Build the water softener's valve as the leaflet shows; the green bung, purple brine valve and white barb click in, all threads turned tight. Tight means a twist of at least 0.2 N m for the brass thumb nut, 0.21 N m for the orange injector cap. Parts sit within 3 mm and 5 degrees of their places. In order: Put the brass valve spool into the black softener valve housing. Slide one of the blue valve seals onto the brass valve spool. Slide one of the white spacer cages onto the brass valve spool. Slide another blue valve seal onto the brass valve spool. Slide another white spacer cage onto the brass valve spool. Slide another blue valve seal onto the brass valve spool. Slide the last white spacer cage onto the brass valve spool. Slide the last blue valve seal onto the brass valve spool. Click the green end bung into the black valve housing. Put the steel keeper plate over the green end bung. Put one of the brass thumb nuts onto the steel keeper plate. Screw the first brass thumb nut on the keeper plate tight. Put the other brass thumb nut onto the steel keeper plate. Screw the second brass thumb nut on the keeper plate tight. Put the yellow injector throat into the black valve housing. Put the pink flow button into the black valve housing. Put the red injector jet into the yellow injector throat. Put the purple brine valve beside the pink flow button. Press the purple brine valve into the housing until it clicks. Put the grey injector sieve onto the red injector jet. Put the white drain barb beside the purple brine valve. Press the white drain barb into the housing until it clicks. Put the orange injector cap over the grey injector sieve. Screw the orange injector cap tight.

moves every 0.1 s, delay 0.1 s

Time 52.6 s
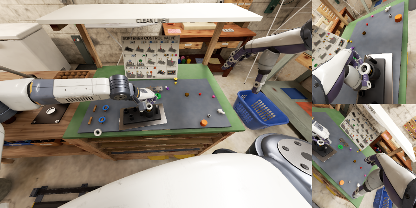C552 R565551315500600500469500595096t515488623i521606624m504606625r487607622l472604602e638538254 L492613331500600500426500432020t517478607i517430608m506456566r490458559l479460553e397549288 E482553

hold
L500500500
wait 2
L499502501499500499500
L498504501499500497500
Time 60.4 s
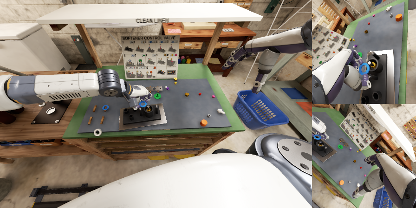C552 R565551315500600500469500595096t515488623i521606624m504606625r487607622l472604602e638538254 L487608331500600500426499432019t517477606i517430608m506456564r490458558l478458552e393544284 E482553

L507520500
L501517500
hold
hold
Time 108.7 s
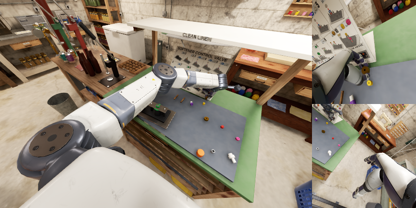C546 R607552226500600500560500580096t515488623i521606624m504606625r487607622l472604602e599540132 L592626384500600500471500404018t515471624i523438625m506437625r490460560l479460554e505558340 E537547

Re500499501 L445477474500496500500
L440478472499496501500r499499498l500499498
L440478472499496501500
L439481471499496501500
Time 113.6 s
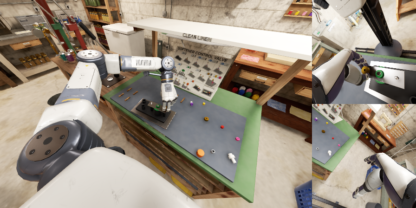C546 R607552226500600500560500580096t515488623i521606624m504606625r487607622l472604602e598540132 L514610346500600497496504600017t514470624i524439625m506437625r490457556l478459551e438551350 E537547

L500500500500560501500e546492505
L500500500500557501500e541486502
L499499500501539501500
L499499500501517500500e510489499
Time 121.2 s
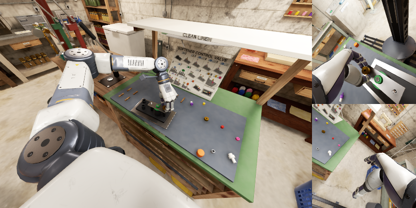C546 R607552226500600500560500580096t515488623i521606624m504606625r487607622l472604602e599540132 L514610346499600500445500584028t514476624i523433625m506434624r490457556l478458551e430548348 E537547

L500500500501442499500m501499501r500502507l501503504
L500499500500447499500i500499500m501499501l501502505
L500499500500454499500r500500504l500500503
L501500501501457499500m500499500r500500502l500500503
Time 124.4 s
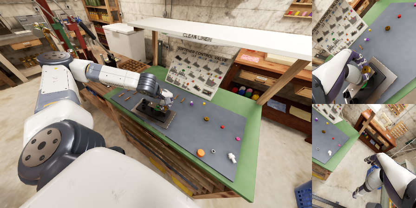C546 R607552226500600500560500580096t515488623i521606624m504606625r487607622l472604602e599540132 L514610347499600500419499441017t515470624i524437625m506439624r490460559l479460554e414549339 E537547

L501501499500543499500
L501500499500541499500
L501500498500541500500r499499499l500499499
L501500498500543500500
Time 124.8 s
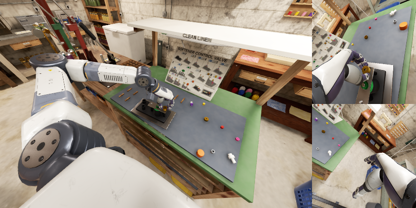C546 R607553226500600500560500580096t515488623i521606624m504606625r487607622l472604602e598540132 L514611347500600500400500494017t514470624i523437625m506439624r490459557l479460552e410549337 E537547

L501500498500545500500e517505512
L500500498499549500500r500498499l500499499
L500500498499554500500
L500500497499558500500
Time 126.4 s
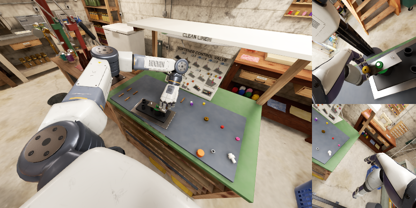C546 R607552226500600500560500580096t515488623i521606624m504606625r487607622l472604602e598540132 L514610346501600499545501589017t515471624i523437624m506440624r490457556l478459551e451548352 E537547

L498500499501470501500t500502500i500498500m500498500
L498500500501454500500t500503500i500496500m500496500e463502494
L498500500501443500500t501502499i500496500
L499500501500441500500i500499500e450500487
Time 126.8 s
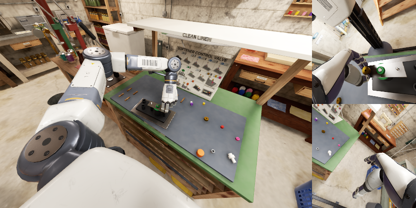C546 R607552226500600500560500580096t515488623i521606624m504606625r487607622l472604602e598540132 L514610346500600500502500600024t514475624i524435625m506437624r490457556l478459551e444549352 E537547

L500500500500441500500
L500500501500440500500m500498500
L500500501501440500500i500499500m500497500r500501502l500501501e452499478
L499500501501442500500m500498500
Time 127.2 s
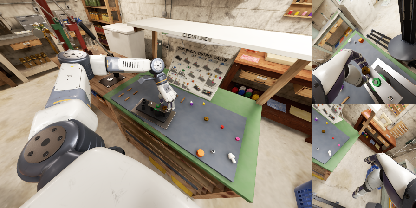C546 R607552226500600500560500580096t515488623i521606624m504606625r487607622l472604602e598540132 L514610346499600500437500578026t514475624i524435625m506435625r490457556l478459551e425549346 E537547

L500499500501448499500i500498501r500502506l501502505
L500499500500453499500t501500501m500499501r500501504l501501504
L501499501500457499500
L500500501501458500500r500500502l500500502
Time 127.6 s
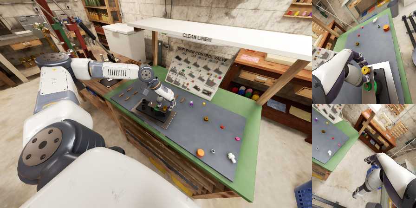C546 R607552226500600500560500580096t515488623i521606624m504606625r487607622l472604602e598540132 L514610346499600500402499518028t515475624i524432625m506433625r490459561l479461555e412549339 E537547

L500500500501460500500t500499500
L500500500501459500500i500499500r500500502l500500502
L500500500500457499500r500500502
L501499501501454499500r500500502l500500502
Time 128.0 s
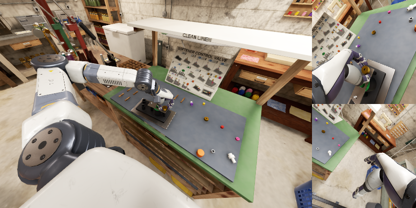C546 R607552226500600500560500580096t515488623i521606624m504606625r487607622l472604602e598540132 L514611347499600500410499456028t515475624i524432626m506432626r490459563l478461557e410550337 E537547

L501499501501450500500r500500502e533495520
L501499501501445500500
L500500501500442500500r500501501l501500501e560491526
Re500500500 L500500500500443501500r500501501
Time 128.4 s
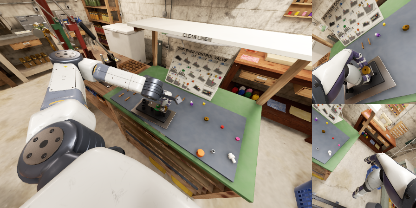C546 R607552226500600500560500580096t515488623i521606624m504606625r487607622l472604602e599540132 L514610347501600500459500409028t515475624i524431626m506432626r490459565l478461559e421548343 E537547

L499500500500459502500
L500499500501481502500
L499501500500495501500
hold
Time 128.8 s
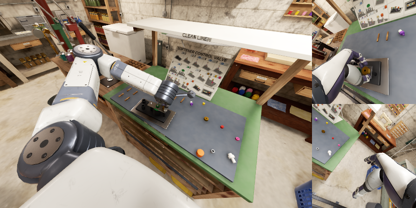C546 R607552226500600500560500580096t515488623i521606624m504606625r487607622l472604602e598540132 L514610347500600500503500400028t515475624i524431626m506432626r490460566l479461559e437546350 E537547

hold
Lt500495500i500506500m500506500
L500500500500501501500
Lt500499500i500506500m500506500
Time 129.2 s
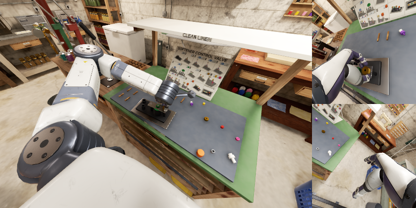C546 R607552226500600500560500580096t515488623i521606624m504606625r487607622l472604602e598540132 L514610347500600500504500400024t515474625i524434626m506435626r490460566l479461559e438546350 E537547

L499500500500501500500t500496499i500501499m500501499
L500501500500502500500t501486496i499505498m500505497r500500498l500500498
L500501500500506500500t502475492i498510496m500509495r500500497
L500500500500524500500t503471490i498513496m500511495l501500497
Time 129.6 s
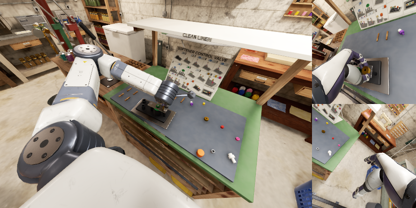C546 R607552226500600500560500580096t515488623i521606624m504606625r487607622l472604602e598540132 L514610347500600500501500400019t515472624i524437625m506438625r490460565l479461558e438546350 E537547

L500500501499544500500t503473490r500500497
L500500501499555499500t503473490i498513496m499512495r500500497l501499498
L500500501500556499500r500500497l500500498
L501500500500552499500i498514495r500500497l500500498e457502476
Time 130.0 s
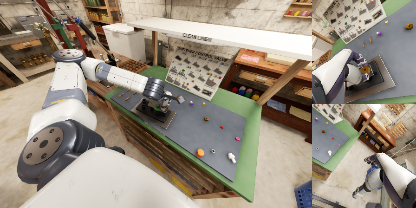C546 R607552226500600500560500580096t515488623i521606624m504606625r487607622l472604602e599540132 L514610347499600499446499416017t516470624i524437625m506438624r490460562l479460556e423548345 E537547

Re500500500 L501500500500547499500
L501500499499545499500t500474490r500499497l500499498
L500500499499543499500
L500500499500542499500
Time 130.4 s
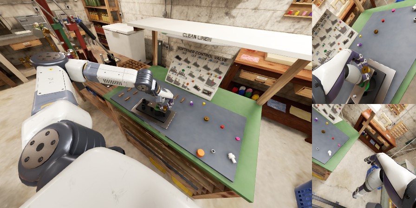C546 R607552226500600500560500580096t515488623i521606624m504606625r487607622l472604602e599540132 L514610346499600500407499464017t516470624i524438625m505439624r490459558l479460553e410548337 E537547

L501500499500541499500r499499498l500499498
L501500499500541499500
L501500499500542499500e517495511
L500500499500546500500r500498499
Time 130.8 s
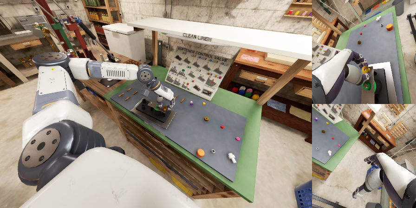C546 R607552226500600500560500580096t515488623i521606624m504606625r487607622l472604602e599540132 L514610347500600500402500519017t515470624i524438625m505438625r490459556l478459551e411548338 E537547

L500500499500552500500t501477491i498511496m500510496
L500500498499557500500t500480493i498510497m500509497e541500521
L500500498499559500500t501478492i498511496m500510496
L500500498500560500500t502474491i498512496m500511496e551498519
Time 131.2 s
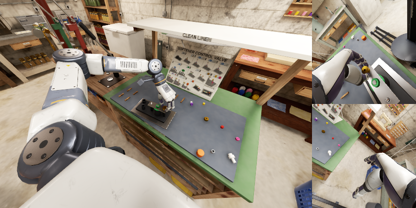C546 R607552226500600500560500580096t515488623i521606624m504606625r487607622l472604602e598540132 L514610346500600500438500578017t515470624i524438625m505438625r490457556l478459551e423548344 E537547

L499500498500560500500t502473490i498513496m500512495
L499500498500560500500m500511495e549496512
L499500499500560501500
L499500499500547501500
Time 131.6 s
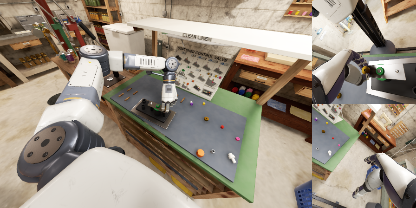C546 R607552226500600500560500580096t515488623i521606624m504606625r487607622l472604602e598540132 L514610346501600500504500600017t515471624i524439625m505439625r490457556l478459551e442547351 E537547

L499500499501526501500
L498500499501508501500
hold
hold
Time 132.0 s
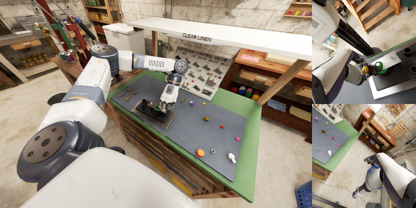C546 R607552226500600500560500580096t515488623i521606624m504606625r487607622l472604602e598540132 L514610346501600499545500589017t515471624i524439625m505439625r490457556l478459551e451547352 E537547

L499500499501495501500t501479493i498509497m500508497
L499500499501487500500t500493498i499503499m500503499e492497499
L499500499501470500500t500501500i500499500m500499500
L499500499501454500500t500503500i500497500m500497500
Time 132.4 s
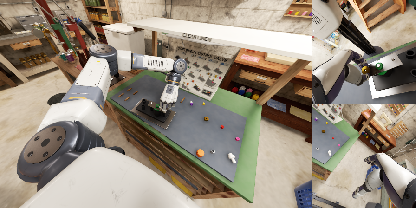C546 R607552226500600500560500580096t515488623i521606624m504606625r487607622l472604602e598540132 L514610346500600500535500594019t515472624i524438625m505439625r490457556l478459551e450547352 E537547

L500500499500444500500t500504500i500495500m500495500e455501491
L499500500500442500500
L500500501500441500500
L500500501501441500500t501500500i500498500m500498500r500501502l500501502
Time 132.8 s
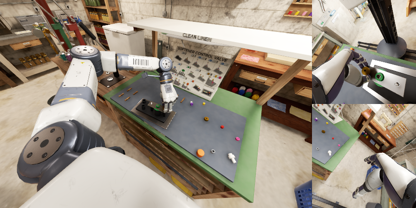C546 R607552226500600500560500580096t515488623i521606624m504606625r487607622l472604602e598540132 L514610346500600500472500596027t515476624i524434625m505434625r490457556l478459551e435547349 E537547

L500500501501442500500t500499500r500502506l500502505e454499479
L500500500501445499500m501499500r500501504l500501504
L500499500500450499500t500499500m501499500r500503504
L500499500500456499500t500499500r500502504l501500502
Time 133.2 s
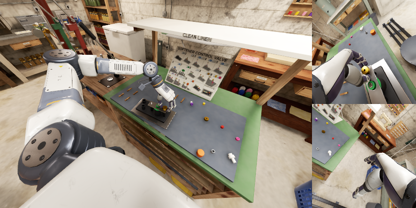C546 R607552226500600500560500580096t515488623i521606624m504606625r487607622l472604602e598540132 L514611346499600500409499541028t515476624i524432625m506432625r490459560l478460555e418547342 E537547

L501499501501458499500
L501501501501460500500l500500502
L500500500501460500500r500500502l500500502
L500500500500460500500
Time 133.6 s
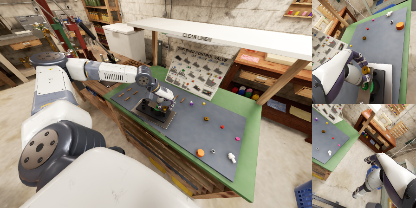C546 R607552226500600500560500580096t515488623i521606624m504606625r487607622l472604602e598540132 L514611347499600500401499486028t515475624i524432625m506432625r490461564l478460557e410548337 E537547

L500499500500458500500r500499501
L501500501501456500500r500499501l500500501
L500500502501452500500e528493517
L501500501501447500500
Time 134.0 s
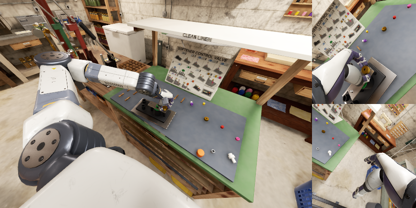C546 R607552226500600500560500580096t515488623i521606624m504606625r487607622l472604602e598540132 L514610346499600500425499434028t515475624i524432625m506432625r490460566l478460559e412548339 E537547

L500499501501444500500l501501501
L500500500501442500500e564492525
L500500500500453501500
L500500500500474502500
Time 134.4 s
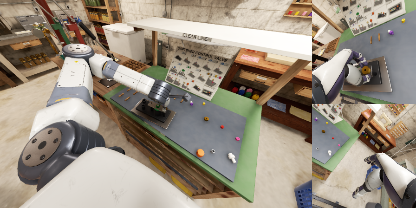C546 R607552226500600500560500580096t515488623i521606624m504606625r487607622l472604602e598540132 L514610347501600500490500401028t515475624i524432625m506432625r490460566l479461560e431545348 E537547

hold
L499500500500499501500
L499500500
Lt500495500i500505500m500504500
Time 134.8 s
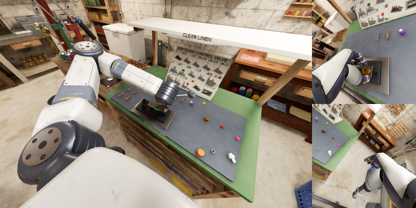C546 R607552226500600500560500580096t515488623i521606624m504606625r487607622l472604602e599540132 L514610347500600500504500400028t515475624i524432625m506432625r490460566l479461560e439544350 E537547

hold
L500500500500501500500t500498500i500505500m500504500
Lt500501500i500504500m500504500
L500500501500501500500t501494498i499502499m500501499
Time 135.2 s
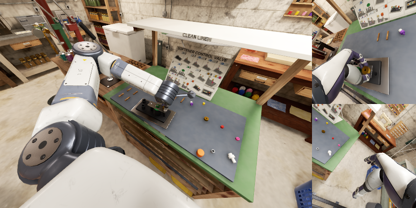C546 R607552226500600500560500580096t515488623i521606624m504606625r487607622l472604602e598540132 L514610347500600500503500400022t515473625i524436626m506436625r490460566l479461560e438544350 E537547

L500500501500502500500t501484496i499506498m500504498r500500497l500500498
L500500500500506500500t502481495i499506498m500505498l501500497
L500500500500524500500t501481495i499507498m500505498r500500497
L500500501499544500500t502480493i499509497m499507497r500500497l501500497e452503483
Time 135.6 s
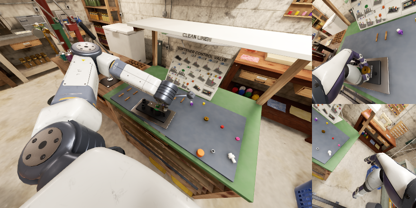C546 R607552226500600500560500580096t515488623i521606624m504606625r487607622l472604602e598540132 L514610347500600500497500400018t515471624i524437625m506438624r490460564l479461558e437544350 E537547

L500500501499555499500t502481494r500500497
L500500501500557499500t503477492i498511496m499509496r500500497l500500497
L501500500500552499500t503475491i498512496m500510496r500500497e458504477
L501500500500547499500t503474490i497513495l500500498
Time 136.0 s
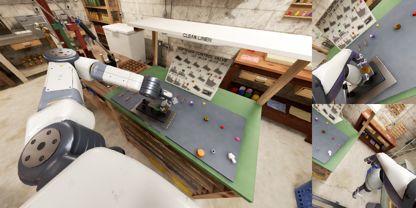C546 R607552226500600500560500580096t515488623i521606624m504606625r487607622l472604602e599540132 L514611347499600500432499427017t515470624i524437625m505438624r490460560l479461554e418547342 E537547

L501500500500545499500r500499497l500499498
L500500500500543499500
L500500500500540499500
L501500499499539499500t502474490r499499499l500499499
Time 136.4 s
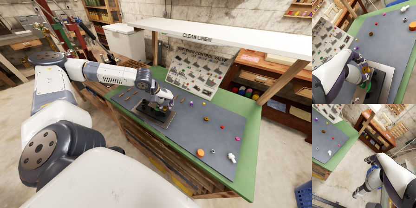C546 R607552226500600500560500580096t515488623i521606624m504606625r487607622l472604602e598540132 L514611347499600500403499478017t515470624i523437625m506438624r491459557l479460552e410547337 E537547

L501500499500541500500
L501500499500542500500
L501500499500546500500r500498499l500499499
L500500499499552500500
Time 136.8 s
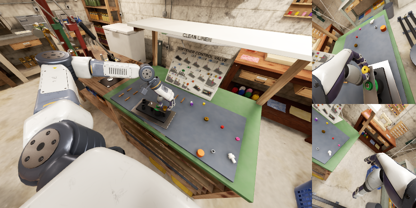C546 R607552226500600500560500580096t515488623i521606624m504606625r487607622l472604602e598540132 L514611347499600500405499532017t514470624i523437625m506438624r490459557l478459551e413547339 E537547

L500500498499556500500
L500500498499559500500e547500521
L500500498500559500500
L499500498500560500500e551496516
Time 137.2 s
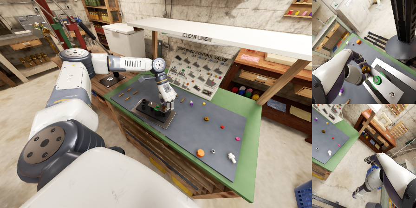C546 R607552226500600500560500580096t515488623i521606624m504606625r487607622l472604602e598540132 L514610346500600500453500588017t514470624i523437625m506438624r490457556l478458551e427548346 E537547

L499500498500559500500
L499500498500560501500
L499500498500549501500e539498506
L499499498500528501500
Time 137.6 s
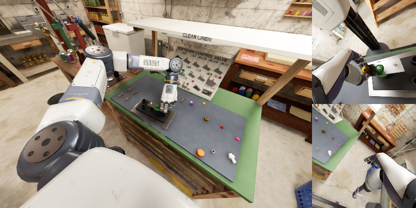C546 R607552226500600500560500580096t515488623i521606624m504606625r487607622l472604602e598540132 L514611346501600500531500595017t514470624i523438625m506438624r490457556l478458551e446548352 E537547

hold
hold
hold
L498500498501496501500t502478493i499510497m500508497
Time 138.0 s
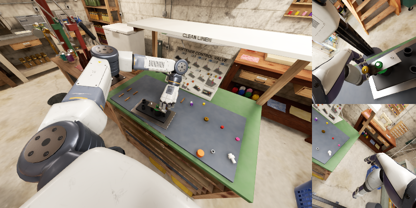C546 R607553226500600500560500580096t515488623i521606624m504606625r487607622l472604602e598540131 L514611346501600499545501589017t515470624i523438625m506439624r490457556l478458551e452547352 E537547

L498500498501488501500t501492498i500504499m500503499
L499500498501470501500t500501500i500499500m500499500
L499500499501453500500t501502500i499496500m500497500e463502494
L499500500501444500500t501502500i499495500m500496500
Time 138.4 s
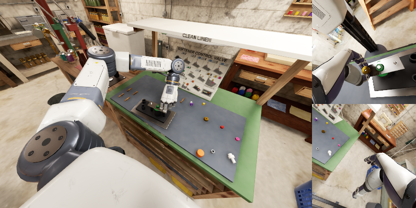C546 R607553226500600500560500580096t515488623i521606624m504606625r487607622l472604602e598540132 L514611346500600500521500598021t514473624i524437625m506438624r490457556l478458551e448548352 E537547

L499500500500441500500e450499487
L500500500500441500500i500499500
L500500501501440500500i500501500
L499500501501441500500t500500499
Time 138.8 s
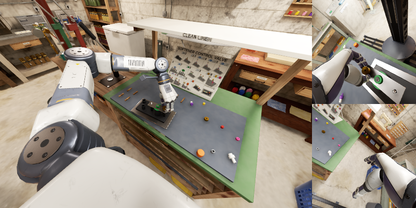C546 R607552226500600500560500580096t515488623i521606624m504606625r487607622l472604602e598540132 L514611346499600500446500584026t514475624i523433625m506434624r490457556l478458551e431548348 E537547

L500499500501442499500t500501499r500500501l500500501e458499478
L500500500500447499500t500501500i501499500m500498500r500502504l500501504
L501499500500453499500t500500501i501498501m500498501r500501503l501503504
L500500500500457499500m500498501r500502506l500501504
